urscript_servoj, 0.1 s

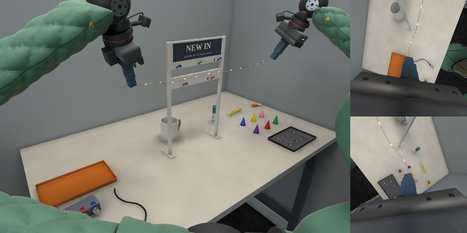R joints 95 28 -54 88 -89 101 -55, 832 -53 377, 24 39 -89, 85 37 39, 0. L joints -7 100 54 126 -65 102 -4, 474 439 377, 36 -6 -93, -74 -63 -24, 0. Torso joints 447. Camera -135 290 570, 90 5 -43, 5 -100 0
servoj([1.6500, 0.4844, -0.9438, 1.5326, -1.5495, 1.7559, -0.9586]) # right
rq_move(255) # right
servoj([-0.1226, 1.7422, 0.9417, 2.2050, -1.1343, 1.7774, -0.0774]) # left
rq_move(255) # left
set_torso([0.447])

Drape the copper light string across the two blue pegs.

servoj([1.7026, 0.4224, -0.9564, 1.4002, -1.6025, 1.7254, -1.0342]) # right
servoj([-0.1436, 1.8147, 0.9383, 2.0964, -1.1146, 1.7568, -0.2728]) # left
